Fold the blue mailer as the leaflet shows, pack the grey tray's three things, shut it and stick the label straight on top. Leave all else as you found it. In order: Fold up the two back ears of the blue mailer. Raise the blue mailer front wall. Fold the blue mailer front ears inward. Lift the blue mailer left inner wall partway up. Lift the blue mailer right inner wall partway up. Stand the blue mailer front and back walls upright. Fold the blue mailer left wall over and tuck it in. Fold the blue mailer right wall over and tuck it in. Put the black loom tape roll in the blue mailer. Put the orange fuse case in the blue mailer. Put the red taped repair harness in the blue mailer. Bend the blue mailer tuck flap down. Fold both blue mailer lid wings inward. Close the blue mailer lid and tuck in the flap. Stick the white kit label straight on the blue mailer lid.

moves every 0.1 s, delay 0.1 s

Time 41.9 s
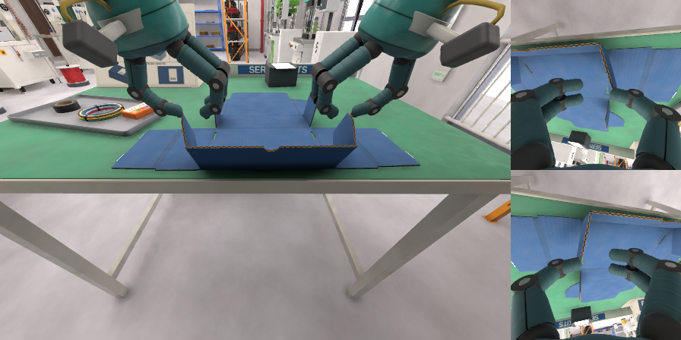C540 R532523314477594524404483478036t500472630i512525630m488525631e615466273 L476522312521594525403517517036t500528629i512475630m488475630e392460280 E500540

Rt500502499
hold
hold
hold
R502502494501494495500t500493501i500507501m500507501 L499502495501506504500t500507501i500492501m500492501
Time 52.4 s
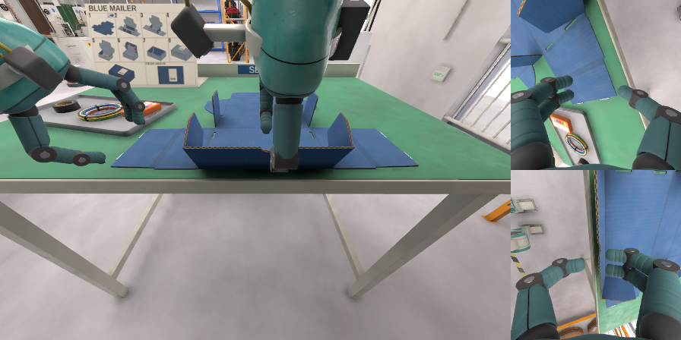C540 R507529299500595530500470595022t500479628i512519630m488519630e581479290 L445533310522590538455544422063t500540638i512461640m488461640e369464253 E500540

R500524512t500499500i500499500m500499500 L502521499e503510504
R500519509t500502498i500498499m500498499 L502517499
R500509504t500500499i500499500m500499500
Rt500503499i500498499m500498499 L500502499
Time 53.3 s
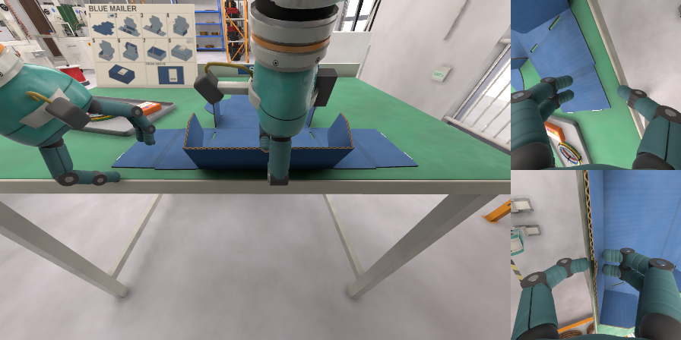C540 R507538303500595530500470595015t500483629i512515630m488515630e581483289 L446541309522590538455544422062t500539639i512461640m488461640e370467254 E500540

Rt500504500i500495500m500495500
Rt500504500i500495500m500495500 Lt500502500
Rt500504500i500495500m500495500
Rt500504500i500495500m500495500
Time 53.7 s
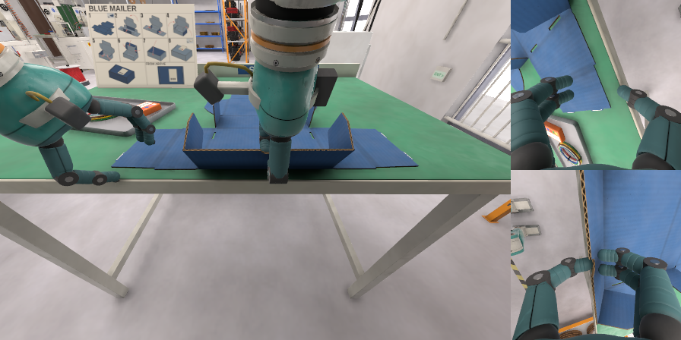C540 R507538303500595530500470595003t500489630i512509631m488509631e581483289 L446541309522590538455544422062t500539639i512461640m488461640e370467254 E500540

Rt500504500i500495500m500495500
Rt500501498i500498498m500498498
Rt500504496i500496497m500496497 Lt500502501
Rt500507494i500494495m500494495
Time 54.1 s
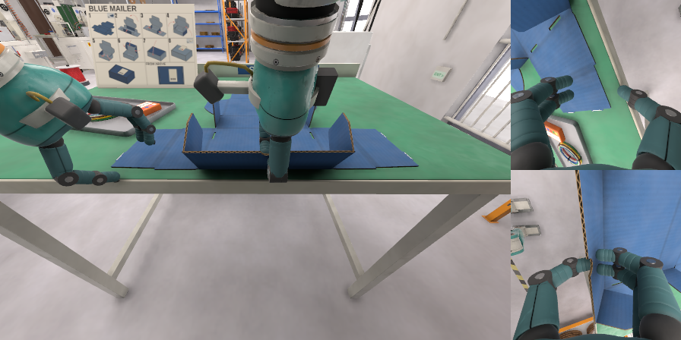C540 R507538303500595530500470595001t500489629i512507631m488507631e581483289 L446541309522590538455544422062t500539639i512461640m488461640e370467254 E500540

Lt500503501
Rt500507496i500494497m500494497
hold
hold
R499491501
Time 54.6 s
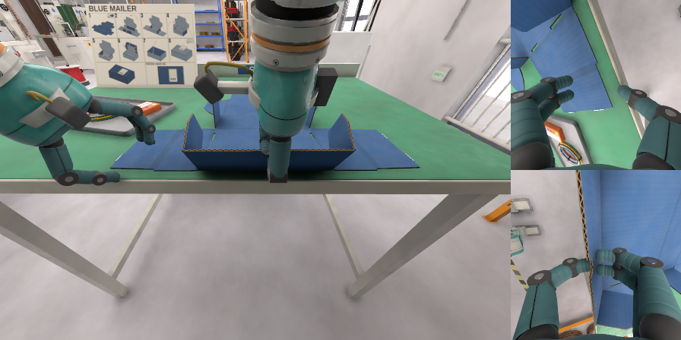C540 R507538303500595530500470595000t500490629i512507630m488507630e581483289 L446541309522590538455544422062t500539639i512461640m488461640e370467254 E500540

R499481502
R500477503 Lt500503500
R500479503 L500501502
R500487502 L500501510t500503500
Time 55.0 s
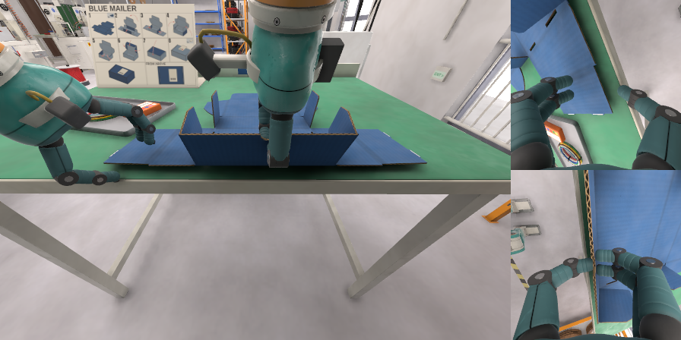C540 R507531304500595530500470595000t500491629i512506630m488506630e581479290 L446541309522590538455544422062t500540639i512461640m488461640e370467254 E500540

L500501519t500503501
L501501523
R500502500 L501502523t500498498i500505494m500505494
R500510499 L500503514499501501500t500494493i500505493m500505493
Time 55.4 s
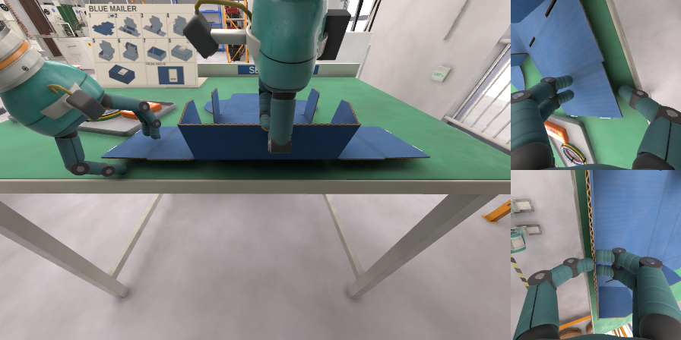C540 R507528304500595530500470595000t500491629i512506630m488506630e581478291 L446541316522590538455543422064t500541639i512461640m488461640e372468257 E500540

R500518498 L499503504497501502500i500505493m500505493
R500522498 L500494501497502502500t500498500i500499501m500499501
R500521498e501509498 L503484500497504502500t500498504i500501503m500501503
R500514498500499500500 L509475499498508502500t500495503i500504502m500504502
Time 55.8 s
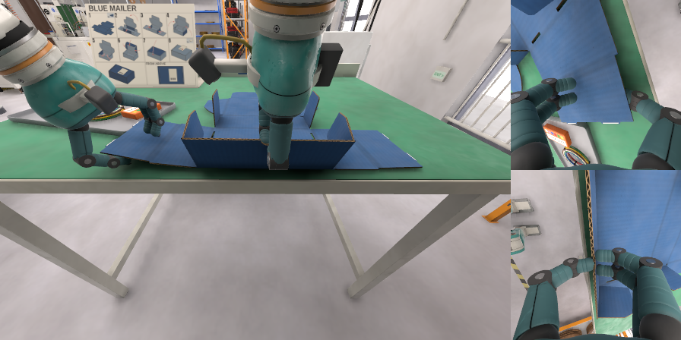C540 R506535304500595530500470595000t500491628i512506630m488506630e581482289 L446540319520592533452539421054t500536634i512465634m488465635e374467261 E500540

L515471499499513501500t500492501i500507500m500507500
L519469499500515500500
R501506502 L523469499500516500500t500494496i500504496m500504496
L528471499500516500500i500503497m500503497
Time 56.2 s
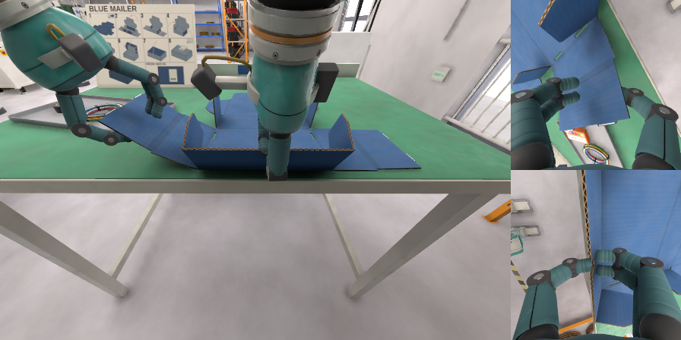C540 R506537303500595531499469595000t500490628i512507629m488506629e581482290 L453527318525593528437538432042t500530637i512471635m488471635e376462264 E500540

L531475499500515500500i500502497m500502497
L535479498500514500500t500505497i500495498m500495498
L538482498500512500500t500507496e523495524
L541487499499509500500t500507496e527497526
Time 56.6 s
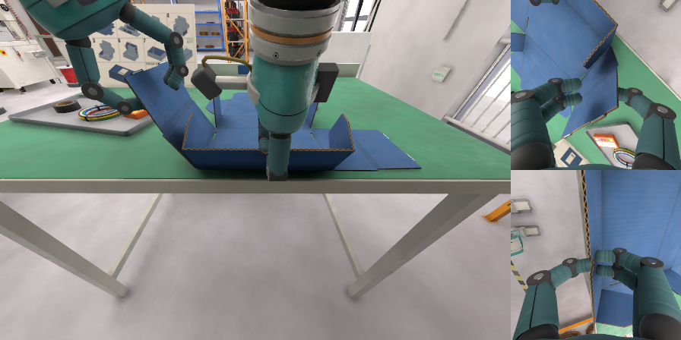C540 R506536303499595531499469595000t500490628i512507629m488506629e581482290 L468516317531593521423538448042t500531632i512471631m488472631e384460273 E500540

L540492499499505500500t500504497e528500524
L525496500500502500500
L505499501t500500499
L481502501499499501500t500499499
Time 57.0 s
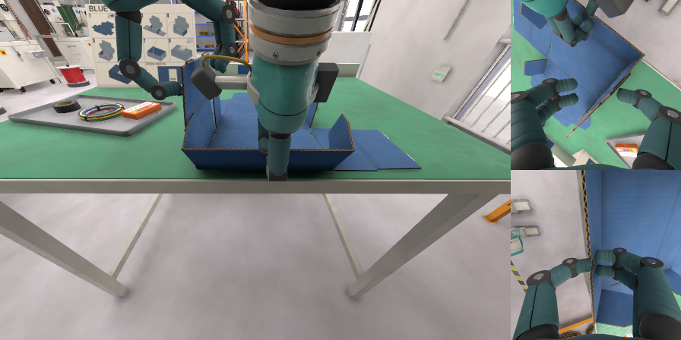C540 R506537303499595531499469595000t500490628i512507629m488506629e581482289 L481513316532593519420537454051t500537629i512468631m488468631e392460280 E500540

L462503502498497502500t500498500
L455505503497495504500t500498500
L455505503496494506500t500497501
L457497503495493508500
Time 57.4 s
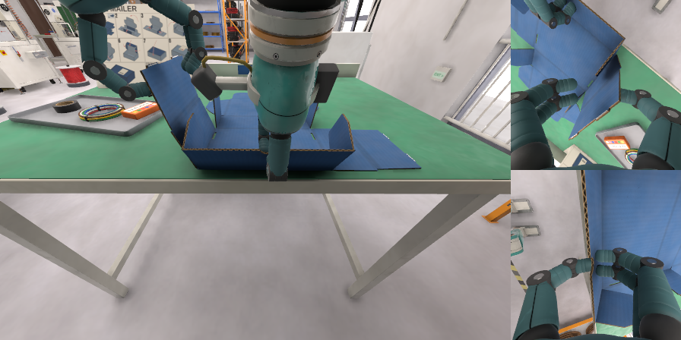C540 R506537303499595531499469595000t500490628i512507629m488506629e581482290 L465515317527595517421532448050t500535628i512468631m488468631e383458272 E500540

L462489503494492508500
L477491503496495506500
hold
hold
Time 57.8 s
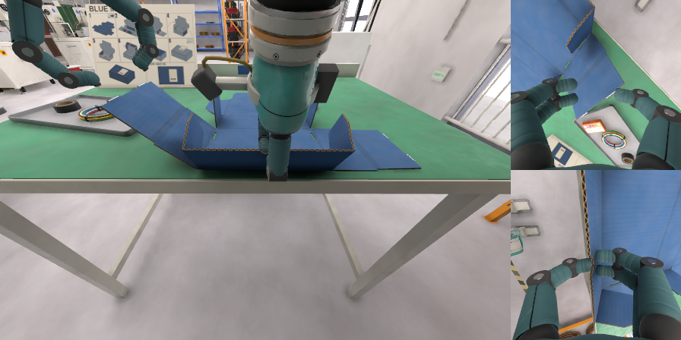C540 R506537303499595531499469595000t500490628i512507629m488506629e581482290 L451512317517598513423521440048t500533629i512468631m488468631e380455269 E500540

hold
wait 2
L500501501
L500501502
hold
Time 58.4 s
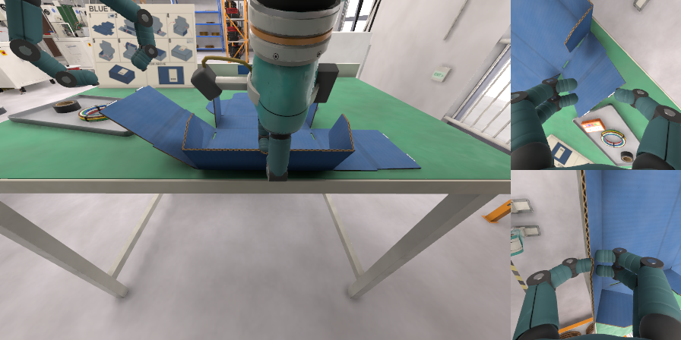C540 R506537303499595531499469595000t500490628i512507629m488506629e581482290 L452512317516598513423521440048t500533629i512468631m488468631e380455269 E500540

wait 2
Rt500504499i500497499m500497499
Rt500499500i500499500m500499500
Rt500498500i500501500m500501500
Rt500498499i500503500m500503500
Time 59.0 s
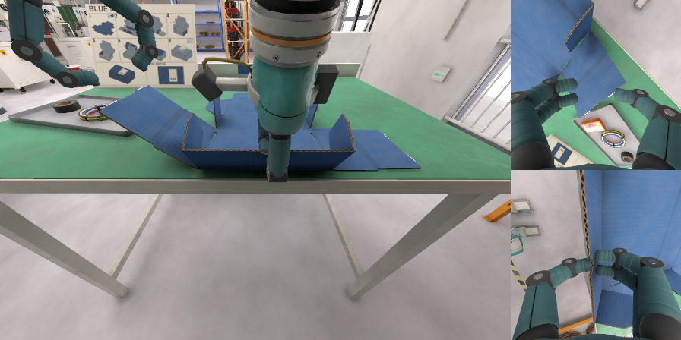C540 R507537303500595530499470595002t500488628i512507629m488507629e581483289 L452512317516598513423521440048t500533629i512468631m488468631e381455269 E500540

Rt500497500i500505500m500505500
Rt500492501i500510501m500510501
Rt500490501i500512501m500512501
Rt500493502m500510501
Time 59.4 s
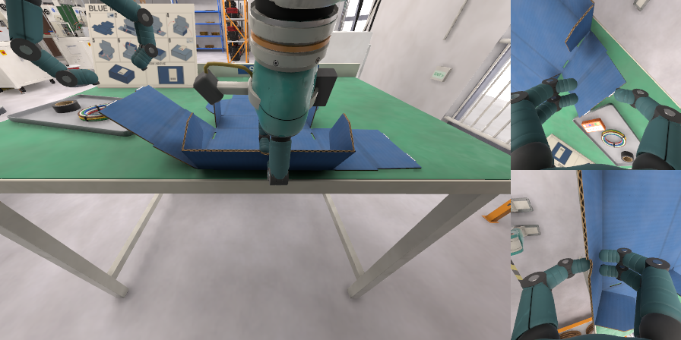C540 R507538303500595530499470595018t500481629i512516630m488516630e581483289 L452512317516598513423521440048t500533629i512468631m488468631e380455269 E500540

Rt500496501
Rt500499500i500503500
hold
Rm500501500
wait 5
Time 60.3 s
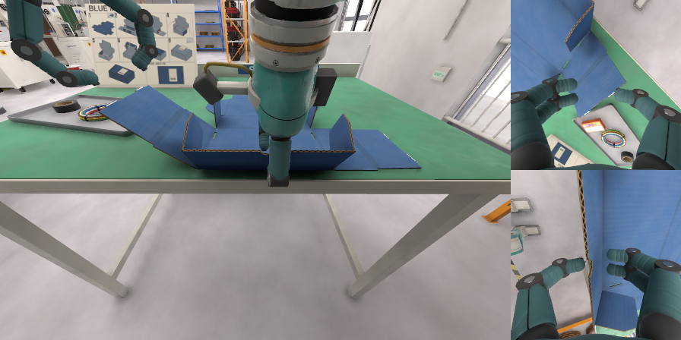C540 R507538303500595530499470595028t500477629i512522630m488522631e581483289 L452512317516598513423521440048t500533629i512468631m488468631e381455269 E500540

hold
L504497498499496500500t500492501i500508500m500508500
L510491495498489501500t500499501i500501500m500501500
R500491494500501500500t500491500i500508500m500508500 L515487493498484502500t500495499i500504499m500504499
R500474483t500487505i500517509m500517509 L516486493498483502500t500495500i500505500m500505500e513489512
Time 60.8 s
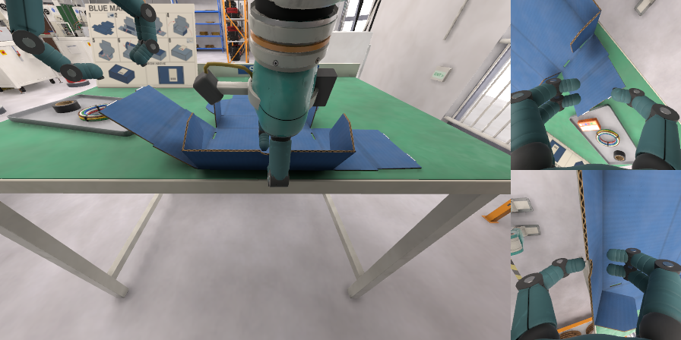C540 R507536302500595530500470595031t500475629i512524630m488524631e581482289 L455508316513598513432518429041t500529630i512472631m488472631e383453272 E500540

R509468483501499500500t500486509i500515509m500515509 L516487493497483502500t500495500i500505500m500505500
R525476494501496500500 L517488492497483501500i500505500m500505500
R538485505500492500500i500503502 L520492491498483501500t500502500i500501500m500501500
R545492511499490500500i500501501 L524496490499483501500t500499499i500502499m500503499
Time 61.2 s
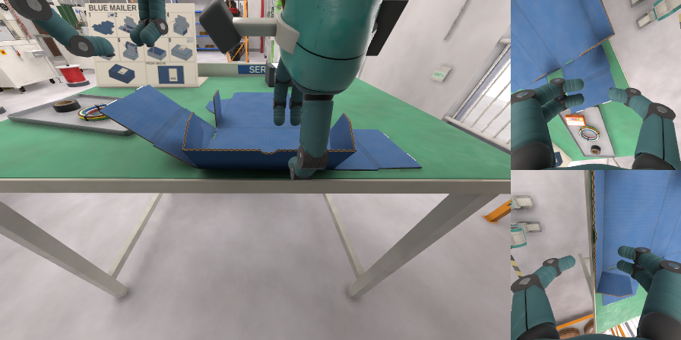C540 R516525299498595531494469595060t500461638i512538639m488538640e591475287 L463503312507599512453514413031t500525630i512477631m488477631e390449277 E500540

R547494514500490500500 L529504487501483501500t500499500i500501500m500501500
R546494515500490500500e550481469 L534512485503484500500t500498499i500502499m500502499
R546495514500490500500t500499500e546480466 L537520484504485499500t500496498i500504499m500504499
R547496514500489500500e542481462 L538526484505487498500t500499500i500500501m500499500
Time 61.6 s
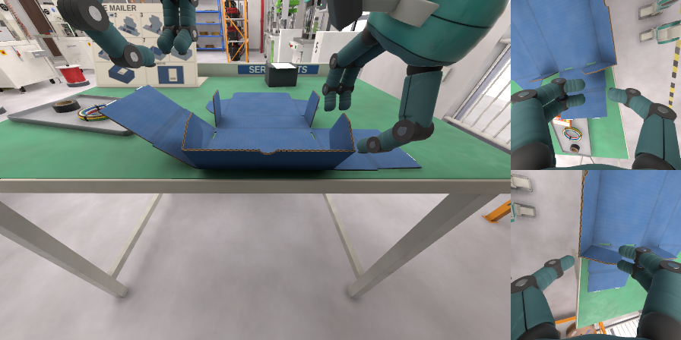C540 R537522305493595530479469593060t500461639i512539640m488539640e614468274 L477508306503598517475517405027t500523628i512479630m488480630e402451286 E500540

R546502511502488500500 L538529483506489498500i500499501
R545508508505487502500 L538528483506490498500m500498501
R541519504506487503500 L537530482506490498500
R535525500508487504500 L537529483506489498500
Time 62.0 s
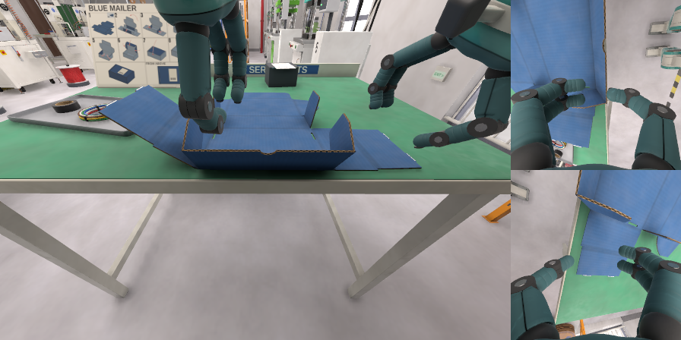C540 R556526309484593534463463585061t500460639i512539640m488539640e630462254 L493521299501596527491527404028t500523629i512479631m488478630e419460293 E500540

R524522498508489503500 L528522487504492498500e536514508
R510510498 L513510494502496499500e517504503
R501502500
hold
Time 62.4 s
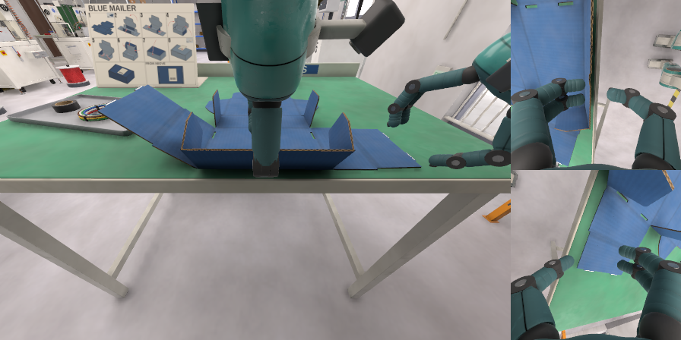C540 R562532308479590539456456578061t500460639i512539640m488539640e634461245 L501527296500595531499531405028t500523629i512479631m488478631e429463295 E500540

hold
hold
hold
hold
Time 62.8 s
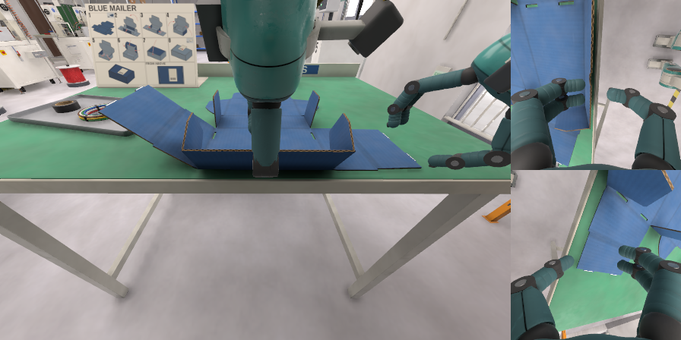C540 R562532308479590538456456578061t500460639i512539640m488539640e634461245 L501527296500595531499531405028t500523629i512479631m488478631e429463295 E500540

hold
R500509500 L501510506t500499500i500501500
R501518501 L501520513501500500500t500496499i500502499m500502499
R501522502 L501524516t500496500i500503500m500503500
R500520502 L501522515501500500500t500499500i500501500m500501500
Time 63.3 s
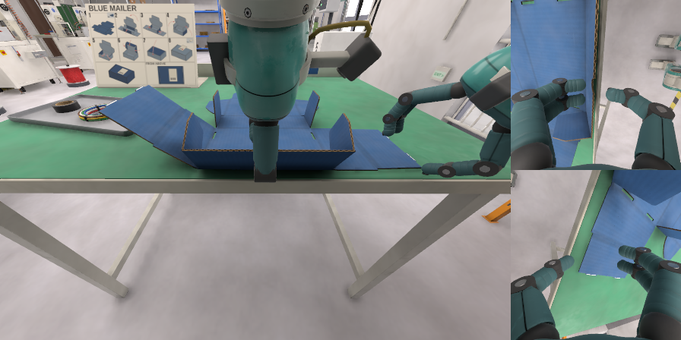C540 R562538309478590538456456578061t500460639i512539640m488539640e634465246 L501534301500595531499531405024t500520629i512480630m488479630e429468295 E500540

R500512500 L500514508t500497499i500503499m500503499
Lt500501500i500501500m500501500
R500501500t500498501 L500500500t500498499i500503499m500503499
R500501500 Lt500499501i500502501m500502501
Rt500497501 Lt500496501i500504501m500504501
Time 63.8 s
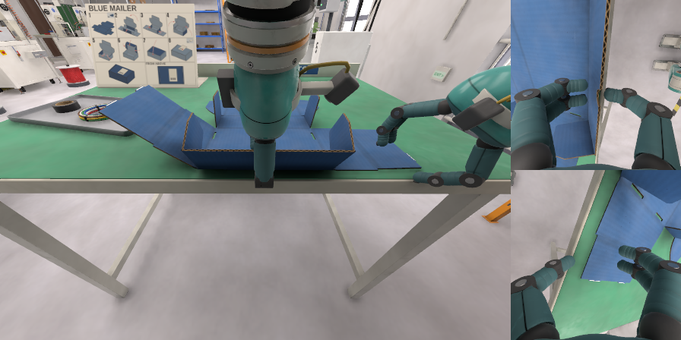C540 R562541309479590538456456579060t500462638i512539640m488539640e633466246 L501537303500595532499532405020t500519628i512483630m488482630e429470295 E500540

Li500504501m500504501
Lt500496500i500505500m500505500
Rt500496501 Lt500497500i500505500m500505500
Lt500497500i500505500m500505500
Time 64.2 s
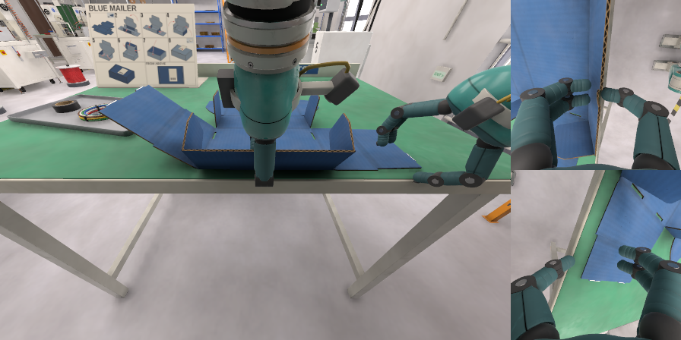C540 R562541309479590538456456579060t500462638i512539640m488539640e633466246 L501537303500595532499532405011t500515629i512487631m488487631e429470295 E500540

Lt500497500i500505500m500505500
Rt500495501 Lt500496500i500505500m500505500
Lt500496500i500505500m500505500
Lt500501500i500501500m500502500
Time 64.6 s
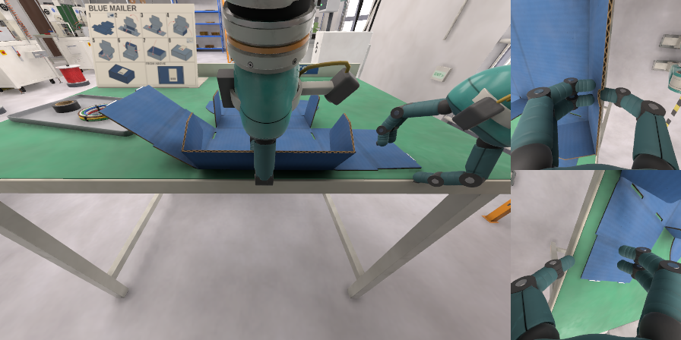C540 R562541309479590538456456579060t500461638i512539640m488539640e633466246 L501537303500595532499532405002t500511630i512492631m488492631e429470295 E500540

Lt500498498i500503498m500502498
Rt500494501 Lt500495496i500505497m500504497
Rt500494502 Lt500492495i500506496m500505496
hold
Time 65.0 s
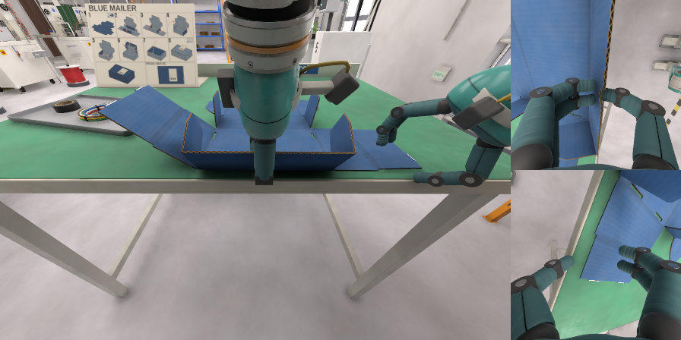C540 R562541309479590538456456578061t500461639i512539640m488539640e633466246 L501537303500595532499532405000t500511629i512493631m488493630e429470295 E500540

Lt500492496i500507496m500506497
hold
Rt500494501 Lt500493496
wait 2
L500491501
L500482502
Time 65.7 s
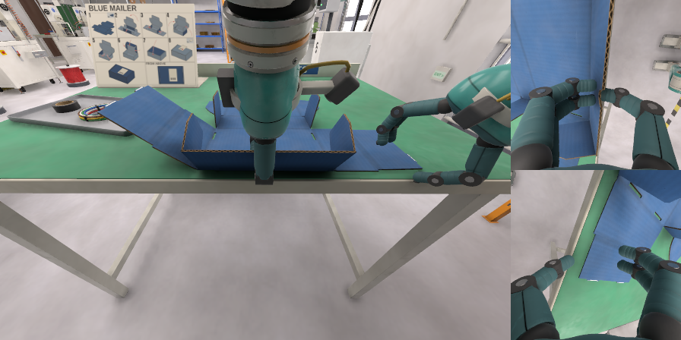C540 R562541309479590538456456578061t500461639i512539640m488539640e633466247 L501537303500595532499532405000t500510629i512493631m488493630e429470295 E500540

L500478503
R501502501 L500479503
R501502509 L500487502
R501502518
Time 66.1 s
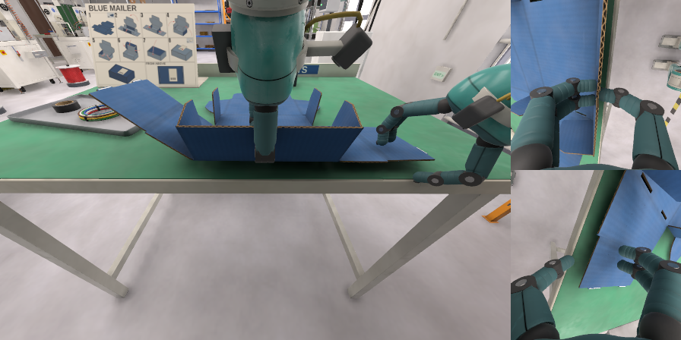C540 R562541310479590538456456579062t500460639i512539640m488539640e633467247 L501528304501595532499532405000t500510628i512494630m488494630e428464295 E500540

R500503524 L501499501
R500503524t500501498i500496494m500496494 L501501501
R502505514499500499500t500507493i500495493m500495493 L500510500
R502505504497499498500i500495493m500496493e496499507 L500519498e501508500
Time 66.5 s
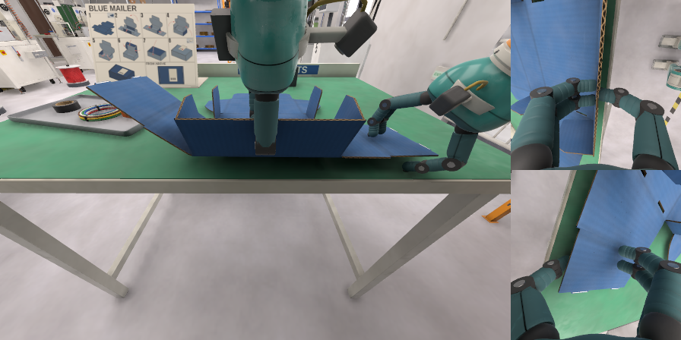C540 R562541318479590537456457579059t500460638i512536637m488536636e631469252 L501528304500595532499532405000t500510628i512494630m488494630e428465295 E500540

R500495501497498498500i500497496m500497496 L500522497
R497484500497496498500t500501500i500500501m500500501 L500521497
R491475499498491499500t500500505i500499501m500499501 L499513498
R485469499500487500500t500503504i500497500m500496500 L499505499
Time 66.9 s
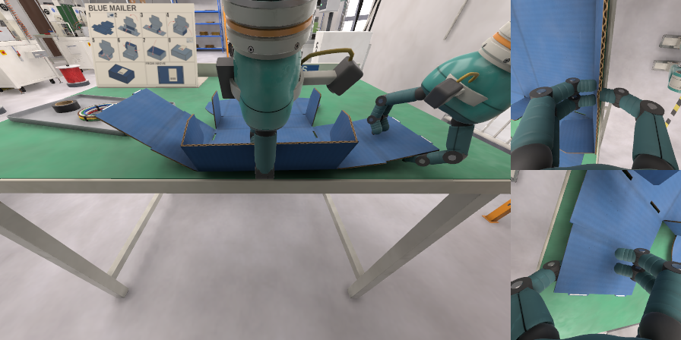C540 R561537318480593532451463579051t500464633i512533633m488533633e629465254 L501537303500595532499532405000t500510628i512494630m488494630e429469295 E500540

R480468499500485500500t500508502i500494499m500493499
R476470498500485500500
R472472498500485500500t500508496i500493496m500494496
R469475498499485500500t500497492i500504499m500505499
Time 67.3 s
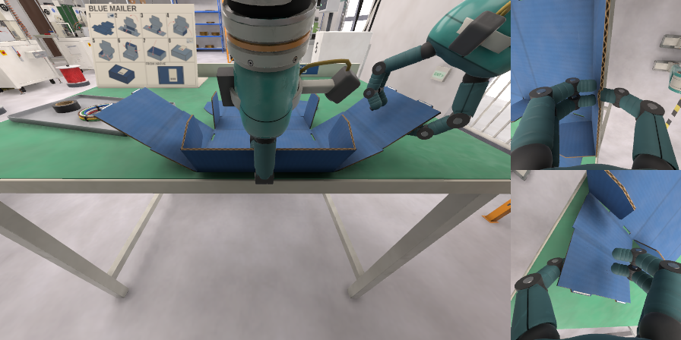C540 R552524317474593527434462565040t500470636i512528632m488527632e627462259 L501537303500595532499532405000t500510628i512494630m488494630e429469295 E500540

R465479499499485500500t500495492
R462482498500487500500t500494494
R459487499500491500500t500497497i500502500e477500527
R460492500500495500500m500501500e475500526
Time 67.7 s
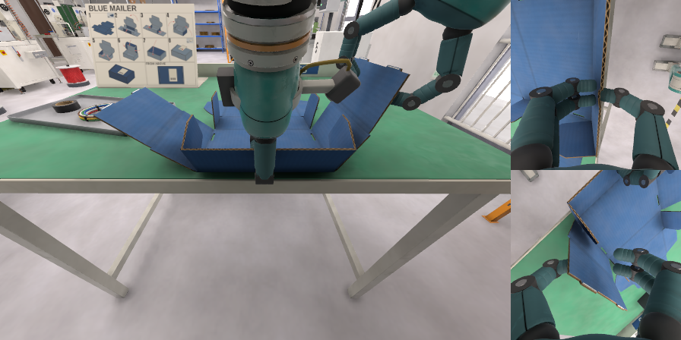C540 R536515316469593521422463550049t500465628i512532631m488532631e618462270 L501537303500595532499532405000t500510628i512494630m488494630e429469295 E500540

R475496500500498500500
R495499500t500501500
R520502500499501499500t500502501
R538503501498503498500
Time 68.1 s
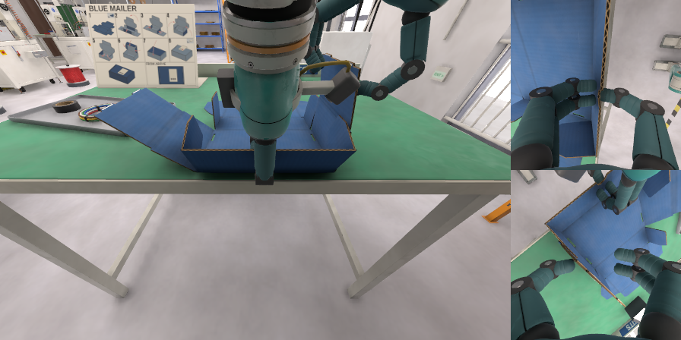C540 R529514316469593519420463548050t500465627i512532631m488532631e616462272 L501537303501595532499532405000t500510629i512494630m488494630e429469294 E500540

R544505501497505496500
R544505501496506494500t500502501
R543497502494507492500t500502501
R539489503494507492500t500501501
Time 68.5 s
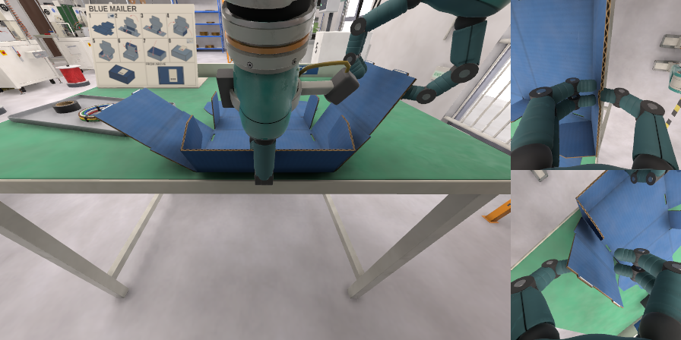C540 R548515316477596516422472556048t500466628i512532631m488532631e623458263 L501537303500595532499532405000t500510629i512494630m488494630e429469294 E500540

R523491502496505495500
R507497500
R500500500
hold
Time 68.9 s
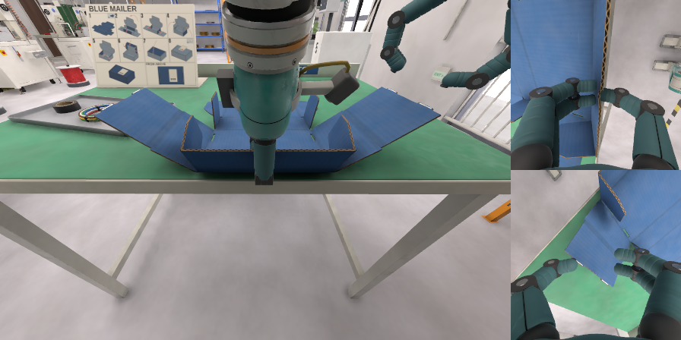C540 R557512317483598513424479562048t500467629i512532631m488532631e624456262 L501537303500595532499532405000t500510629i512494630m488494630e429469294 E500540

hold
hold
hold
R500501501
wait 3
Rt500498503i500502502m500502502
Rt500492509i500511509m500511509
Rt500479515i500526515m500525515
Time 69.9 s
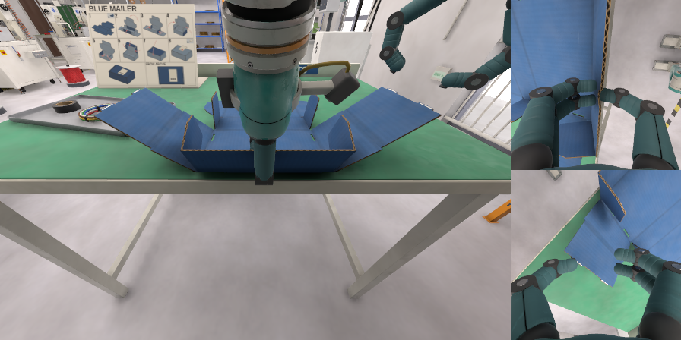C540 R557512317484598513424479562051t500465631i512533633m488534632e624456262 L501537303500595532499532405000t500510629i512494630m488494630e429469294 E500540

Rt500465513i500531513m500530513
Rt500473508i500525507m500525507
hold
Rt500491499i500507500m500507500
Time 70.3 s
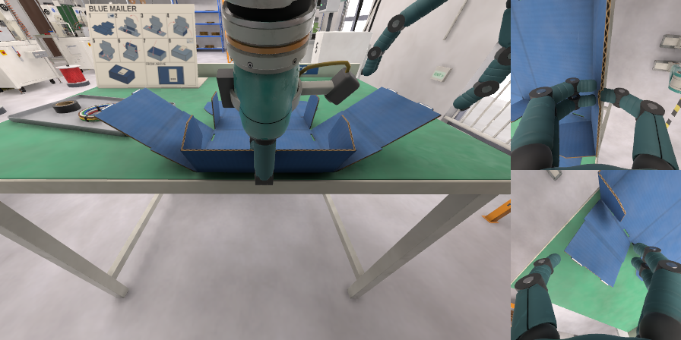C540 R557512317484598513424479562119t500431647i512568648m488568647e624456262 L501537303500595532499532405000t500510629i512494630m488494630e429469294 E500540

Ri500505499m500505499
hold
R494498509500496498500t500509499i500493499m500492499 L500502501498500500500
R483495524499488496500t500512500i500489500m500489500 L500502501495500500500
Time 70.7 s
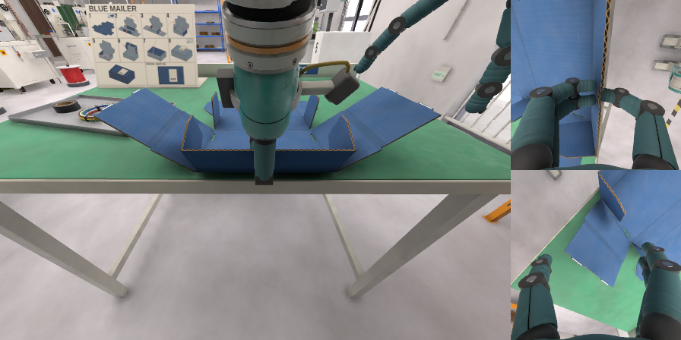C540 R556512318484598513422480560126t500427646i512571647m488571647e623457264 L501537303500595532499532405000t500510629i512494630m488494630e429469295 E500540

R475492535497483495500t500511499i500489499m500489499 L500503501493500500500
R472491538497482494500t500509499i500489499m500489499e458499540 L500503501492500500500
R471493537498483494500t500507500i500489500m500489500e454497537 L500503500492500501500
R469496536498483495500t500506500i500488500m500488500e450498534 L500503500492500501500
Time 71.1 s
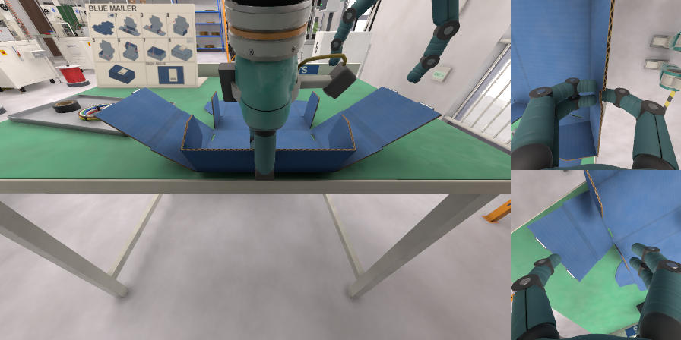C540 R544508334490599505408489538097t500441646i512555646m488555646e605457281 L501537303500598522499522402000t500511629i512494630m488494630e428469295 E500540

R464501534499483495500t500505500i500488500m500487500 L500503501492500500500
R459508531499484495500t500507500i500488500m500488500 L500503501492500500500
R456514525500486496500t500508500i500495500m500495500 L500503500492500500500
R455520519500489497500t500509500i500495500m500495500 L500503500492500500500
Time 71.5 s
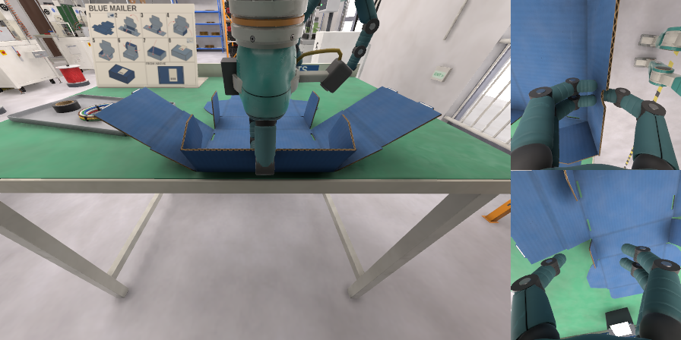C540 R529510346496600500401496517078t500448646i512543647m488543646e586458291 L501537303500599512500512401001t500512630i512494630m488494630e428470294 E500540

R455524516500491497500t500509500i500496500m500496500 L500503500492500500500
R454524515501491498500t500509500i500496500 L500503500492500500500
R465519511501493499500t500501500i500496500m500497500 L500503500494500500500
R485509505501497499500t500502500i500499500m500499500
